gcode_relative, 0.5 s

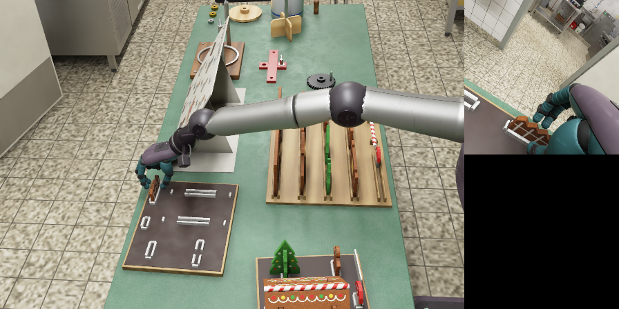R 885 -87 53, 16 1 -99, 99 -3 16, 26, tips 15 26 124, 24 67 125, 6 67 125, -10 40 63, -21 39 59. Base. Camera 521 968 1058, 11 -76 -64, -99 -10 -6

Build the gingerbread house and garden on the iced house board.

G91 G1 X-67.0 Y29.5 Z48.1 A-0.5 B-0.7 C-0.1 S25.8
M100 (ring) 0.0 0.0 2.4
